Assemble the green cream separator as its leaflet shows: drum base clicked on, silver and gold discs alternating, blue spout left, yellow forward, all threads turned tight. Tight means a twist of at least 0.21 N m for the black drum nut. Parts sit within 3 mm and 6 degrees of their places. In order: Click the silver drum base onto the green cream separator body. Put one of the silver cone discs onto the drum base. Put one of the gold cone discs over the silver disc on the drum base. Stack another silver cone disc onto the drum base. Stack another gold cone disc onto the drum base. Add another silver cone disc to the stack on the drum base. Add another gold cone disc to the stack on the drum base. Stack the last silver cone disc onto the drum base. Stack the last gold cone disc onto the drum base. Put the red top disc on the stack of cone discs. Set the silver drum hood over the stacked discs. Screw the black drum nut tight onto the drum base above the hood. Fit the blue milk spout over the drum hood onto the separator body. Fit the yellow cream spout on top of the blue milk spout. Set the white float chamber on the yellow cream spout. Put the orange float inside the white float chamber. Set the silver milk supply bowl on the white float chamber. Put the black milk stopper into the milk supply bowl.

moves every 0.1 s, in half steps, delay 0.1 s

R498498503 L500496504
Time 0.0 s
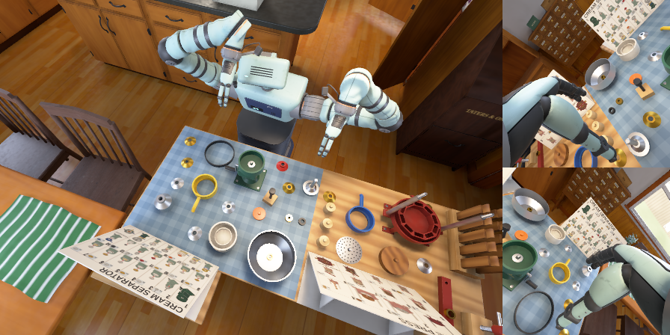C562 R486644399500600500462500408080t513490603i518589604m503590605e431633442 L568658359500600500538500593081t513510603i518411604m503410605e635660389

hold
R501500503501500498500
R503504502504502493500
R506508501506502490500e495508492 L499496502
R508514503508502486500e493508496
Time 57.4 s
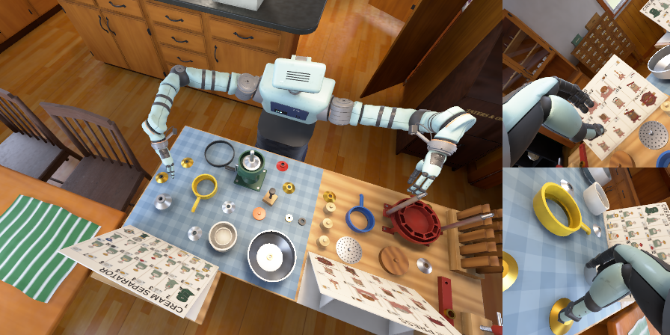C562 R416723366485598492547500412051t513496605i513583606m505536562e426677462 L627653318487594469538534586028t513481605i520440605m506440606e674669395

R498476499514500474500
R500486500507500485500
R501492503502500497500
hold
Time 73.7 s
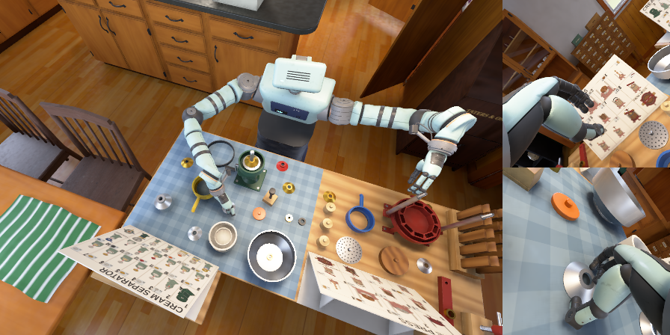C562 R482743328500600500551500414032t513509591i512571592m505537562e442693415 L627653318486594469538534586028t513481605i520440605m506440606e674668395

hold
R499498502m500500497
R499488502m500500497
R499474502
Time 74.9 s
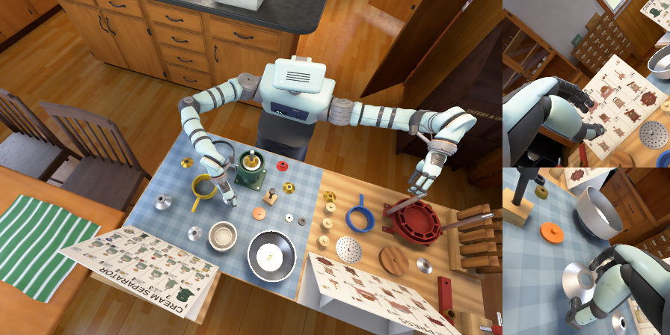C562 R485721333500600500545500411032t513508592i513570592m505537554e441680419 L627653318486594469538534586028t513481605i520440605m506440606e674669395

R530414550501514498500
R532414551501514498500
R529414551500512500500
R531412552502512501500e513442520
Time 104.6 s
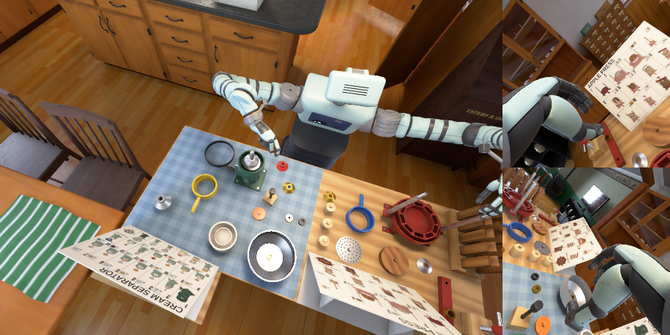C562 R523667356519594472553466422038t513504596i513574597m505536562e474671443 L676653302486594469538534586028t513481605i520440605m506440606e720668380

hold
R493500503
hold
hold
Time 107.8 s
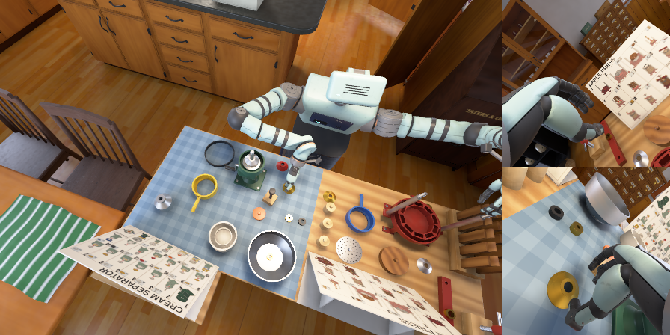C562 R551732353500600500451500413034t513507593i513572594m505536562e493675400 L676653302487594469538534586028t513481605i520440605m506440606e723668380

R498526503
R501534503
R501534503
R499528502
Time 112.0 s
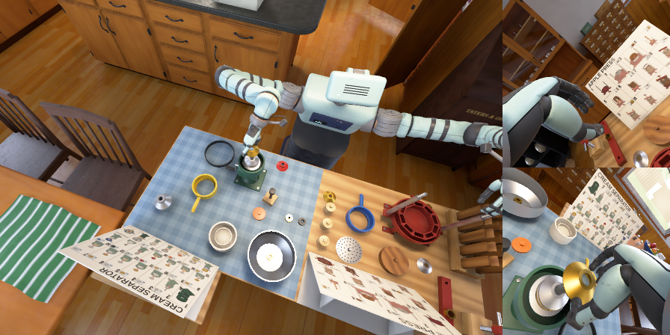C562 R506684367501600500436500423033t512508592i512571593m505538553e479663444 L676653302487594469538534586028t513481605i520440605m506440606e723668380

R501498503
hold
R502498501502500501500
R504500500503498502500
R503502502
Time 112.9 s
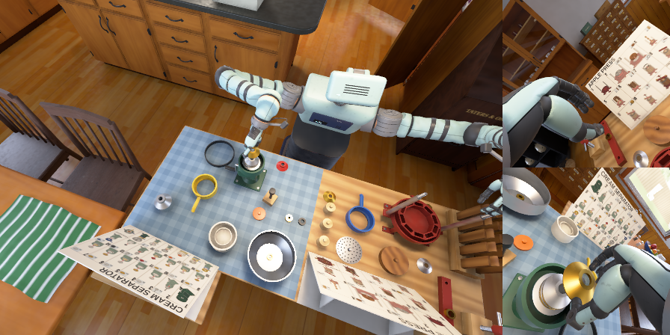C562 R506687367500600501437500422033t512508592i512571593m505538553e479663443 L676653303487594469538534586028t513481605i520440605m506440606e723668380

R498520503486502482500
R498518503482502477500
R500520504482500477500
R501526503486500484500
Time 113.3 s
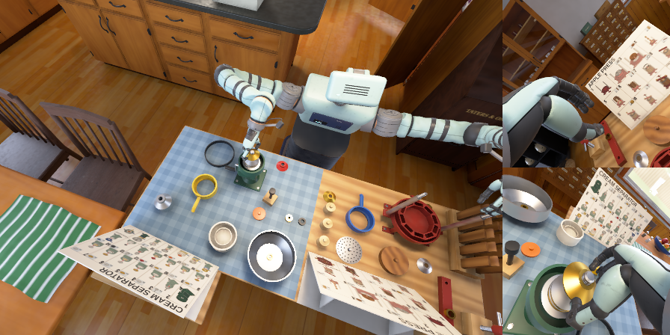C562 R507692366513599490436501423033t512508592i512571593m505538553e477666450 L676653303487594469538534586028t513481605i520440605m506440606e723668380

R499530502493500493500
R499528502
R501522503
R501512503
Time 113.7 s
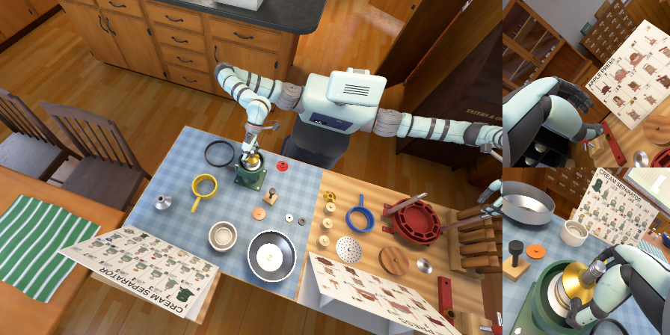C562 R507698366518597485437500423033t512508592i512571593m505538553e477668456 L676653302487594469538534586028t513481605i520440605m506440606e723668380

hold
hold
hold
hold
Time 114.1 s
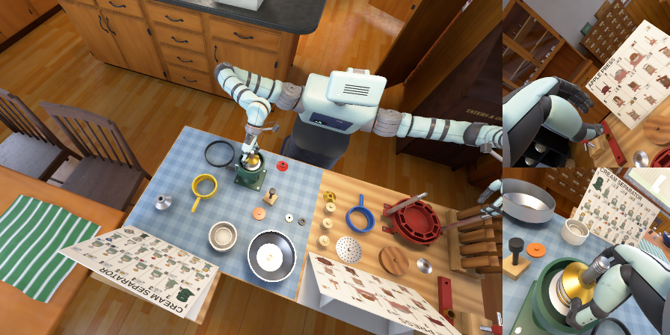C562 R507699366518597485437500423033t512508592i512571593m505538553e477669456 L676653303487594469538534586028t513481605i520440605m506440606e723668380

hold
hold
Lt500503500i500496501m499504498
Lt500512501i498486502m499514488
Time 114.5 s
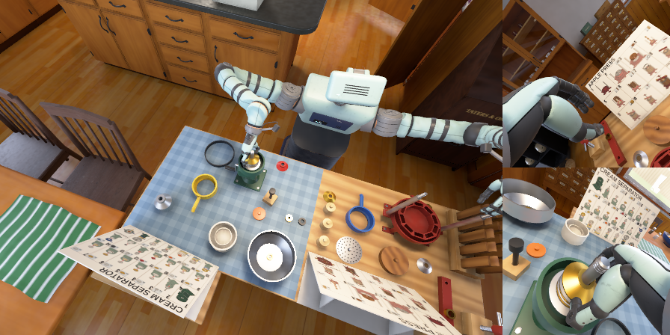C562 R507699366518597485437500423033t512508592i512571593m505538553e477669456 L676653303487594469538534586028t513481605i520440605m506440605e723668380

Lt500522500i497477500m499522473
Lt500526499i494476498m500519465
Lt500520498i495483497m501510473
Li496492498m501502483
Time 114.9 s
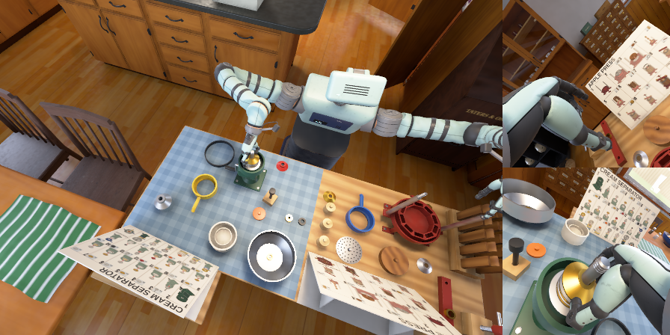C562 R507699366518597485437500423033t512508592i512571593m505538553e477669456 L676653303487594469538534586051t513503605i516415605m505463574e723668380

hold
Lm500500496
Rt501505499i501495499 L501492503500498500500t500494501i500503501m500500498
Rt500502500i500498500 L500470500503486499500t500490499i500508501
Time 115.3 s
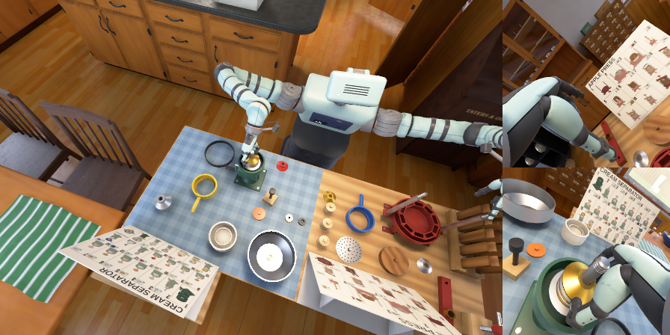C562 R507699366518597485437500423033t512508592i512571593m505538553e477669456 L676653303487594469538534586060t513510603i513411604m505464563e723668380

R499496502t500499501i500500501 L499450497506472499500t500487494i500511496
R499494502t501498502i500501502 L502460482507466497500t500488490i500512492
R499490502t501497503i500503503 L506484468507464497500t500496494i500505494
R501482503t500497503i500503503m500499503 L507516462508464498500t500497494i500503494
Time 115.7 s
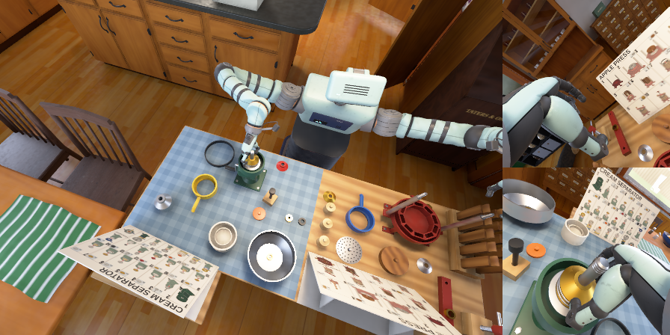C562 R507699366518597485437500423034t513507593i512571594m505538553e477669456 L677646299494596472520529594038t513495597i513425600m505464562e718665374

R501476503m500499506 L509538463508464498500t500498499i500501500
R501466503m500498506 L510546466507464500500t500494498i500506500m500500498
R501454503m500500505 L508548468507466500500t500499500i500501500m500499500
R501442503m500500504 L507548467507466500500t500496500i500505499m500500499
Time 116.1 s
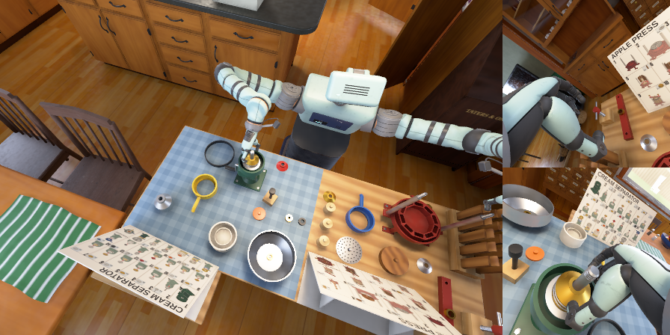C562 R507693366518597485437500423037t513505596i512574597m505536558e477668455 L679654291501597477494523597033t513491595i513429598m505464562e714664369

R501436503m500501503 L507548467507464500500t500492499i501508498m500500497
R502448501 L508546468506464501500t500489499i501511498m500500497
R497464505500498500500m500500501 L508548468508466503500t500492499m500500497
R472470515504490505500m500500501 L508548468508466503500t500507500i499492500m500500503
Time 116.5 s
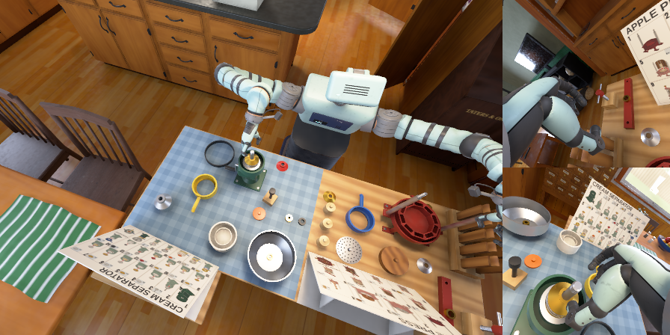C562 R507682366518597485437500423038t513505596i512574597m505537562e478666452 L681666283505599484468517593020t513484594i514438596m505463559e711664364

R445468527505484510500 L508546468506466501500t500505497i499495496
R423472539507478511500 L507546469505466503500t500509498i499491498
R412480546509476513500 L506548471507466504500t500506500i500495499e467500470
R409484547509476515500 L507550474507466504500
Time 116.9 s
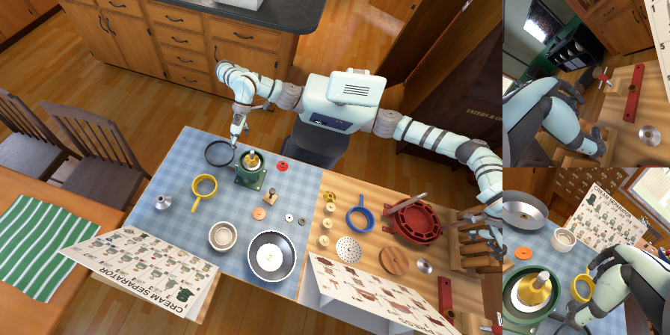C562 R493676373513599492448500415038t513505596i512574597m505537562e478667458 L683677276506599491444510582029t513489592i513431593m505463562e705665358

R410484545508476517500 L508552476504466505500
R414484543507478516500 L507556478504466505500
R425486538506480513500 L506556483506466506500
R456490525504488509500 L505556489506464506500
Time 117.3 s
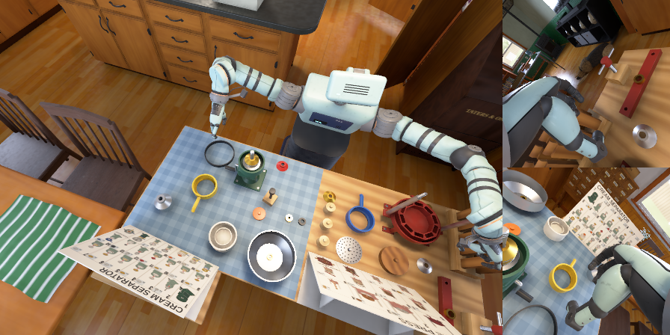C562 R474673383503600499463500407038t513505596i512574597m505537562e479669467 L684690270503600497424504565034t513493593i513428594m505463562e699666353

L503560492503468507500
R502496501 L502576497501480503500
L502590501499492502500
L502598504499498502500
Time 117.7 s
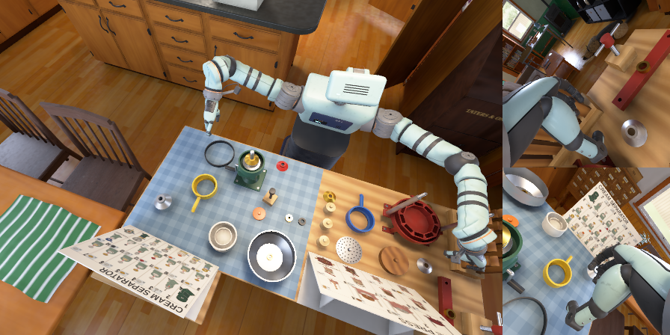C562 R470673384500600500467500406038t513505596i512574597m505537562e479669468 L684706269500600500413500549035t513493593i513428594m505463562e696671349

L502598504
L501594503
L499582502e495524490
L501546503
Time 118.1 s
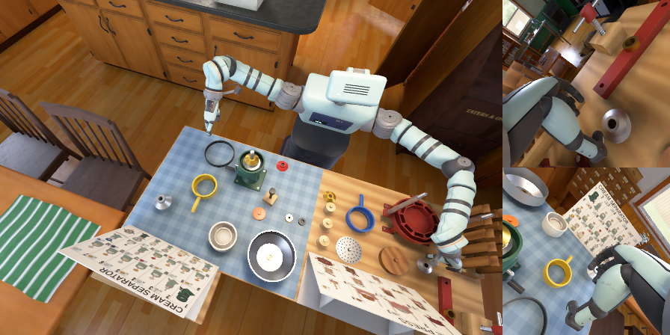C562 R470673384500600500466500406038t513505596i512574597m505537562e479669468 L684728269500600500413500549035t513493593i513428594m505463562e698678348

L501512503
hold
hold
R501498503
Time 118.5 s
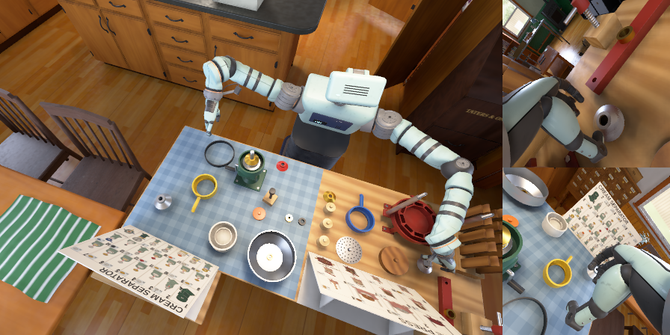C562 R470673384500600500467500406038t513505596i512574597m505537562e479669468 L684732269500600500413500549035t513493593i513428594m505463562e698679348

hold
R502498501
R502498501
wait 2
L502506504
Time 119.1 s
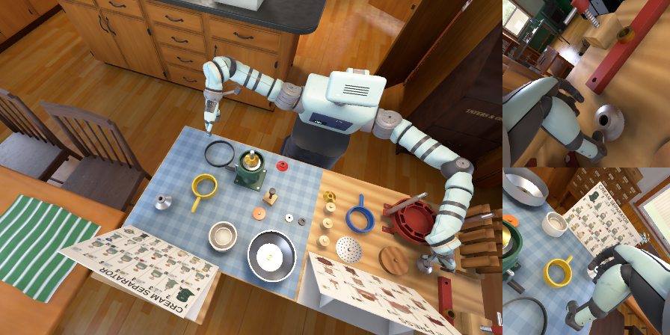C562 R470673384500600500466500406038t513505596i512574597m505537562e479669468 L684732269500600500413500549035t513493593i513428594m505463562e698679348

L502516504
L502526504
L501534503
L501534503
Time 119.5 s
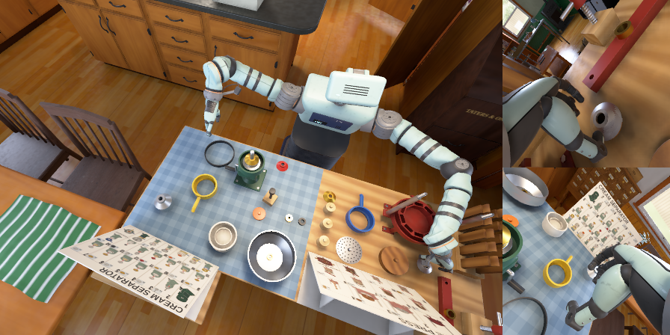C562 R470673384500600500466500406038t513505596i512574597m505537562e479669468 L685735269500600500413500549035t513493593i513428594m505463562e699680348

L502528501
L502518501
L501512503
hold
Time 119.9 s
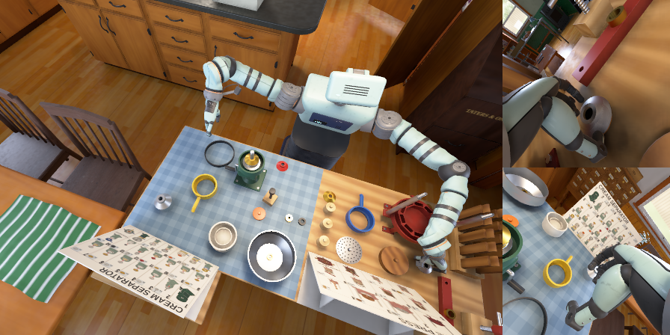C562 R470673384500600500467500406038t513505596i512574597m505537562e479669468 L685742269500600500413500549035t513493593i513428594m505463562e698683347

Lt501500500
Li499500500
Lt501501500
Lt500498498i500503497
L501504503t500494498i500505498
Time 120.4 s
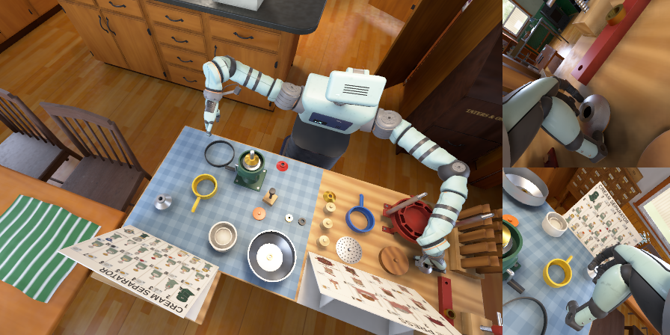C562 R470673384500600500466500406038t513505596i512574597m505537562e479669468 L685743269500600499413500549035t513493593i513428594m505463562e698683347

L501506503i500505498
L502504501t499499500i500502500
Lt500497500i501505500m500500499
L503506499t500495500i501508499m500500497
L502504501
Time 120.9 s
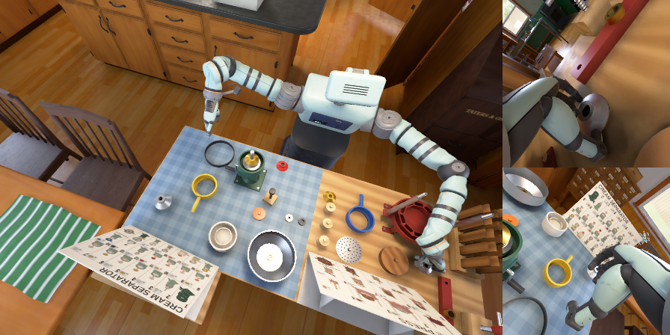C562 R470673385500600500466500406038t513505596i512574597m505537562e479669468 L684743269500600499413500549033t513491591i513429592m505463562e698683347

L502498501t500494500m500500497
L502490501m500500497
L502476501501500498500
L501458503
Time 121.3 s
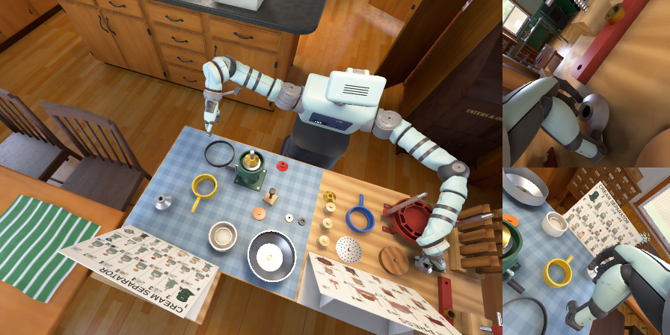C562 R470673384500600500467501406038t513505596i512574597m505537562e479669468 L684743269500600500413500549033t513492592i513429592m505463558e698683347

L501436503m500500497
L501418503
L501410503
L501410503m500500498
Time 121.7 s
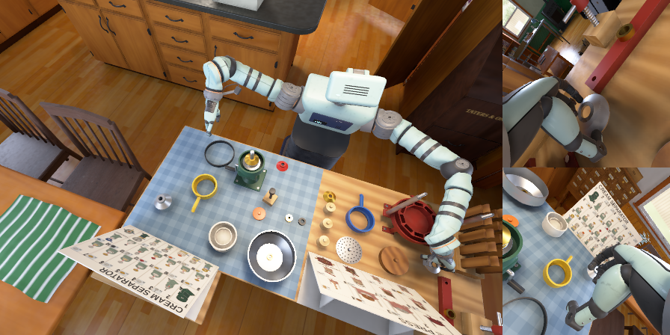C562 R470673384500600500466500406038t513505596i512574597m505537562e479669468 L685730269500600500413500549033t513492592i513430592m505463555e699679348

L502412501
L500410500
L499410502
L501410503
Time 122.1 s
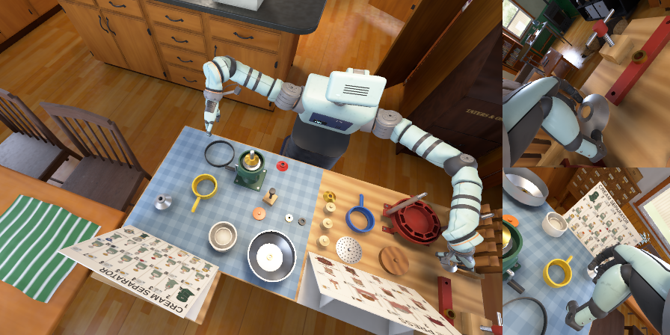C562 R470673384500600500466500406038t513505596i512574597m505537562e479669468 L685711269500600500413500549033t513492592i513430592m505463553e697673349

L501412503
L501412503
L501410503e460466492
L501416503e458466492
